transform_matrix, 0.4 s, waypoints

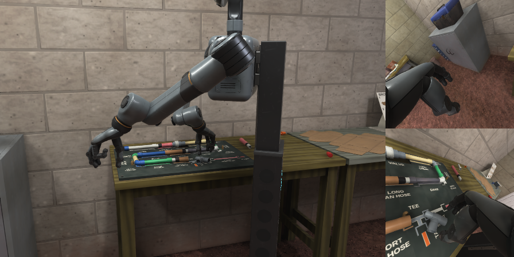R 197 -107 79, 0 0 -100, -42 -91 1, 55, tips 17 11 123, 27 83 125, 6 83 124, -13 40 67. L 385 456 184, 0 1 -100, -99 -14 0, 56, tips 16 -11 123, 27 -83 124, 6 -83 124, -13 -40 67. Base. Camera -176 1362 543, 28 -93 -23, -96 -28 0
right matrix: 0.907 -0.420 -0.005 0.197 -0.420 -0.907 -0.004 -0.107 -0.003 0.005 -1.000 0.079; gripper: 0.055; thumb: 0.017 0.011 0.123; index: 0.027 0.083 0.125; middle: 0.006 0.083 0.124; ring: -0.013 0.040 0.067
left matrix: 0.138 -0.990 -0.002 0.385 -0.990 -0.138 0.012 0.456 -0.013 0.000 -1.000 0.184; gripper: 0.056; thumb: 0.016 -0.011 0.123; index: 0.027 -0.083 0.124; middle: 0.006 -0.083 0.124; ring: -0.013 -0.040 0.067
base: 0.000 0.000 0.000

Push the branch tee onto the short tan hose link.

right matrix: 0.974 -0.228 -0.004 0.194 -0.228 -0.974 -0.004 -0.109 -0.003 0.004 -1.000 0.079; index: 0.027 0.082 0.125; middle: 0.006 0.082 0.125
left middle: 0.006 -0.084 0.124
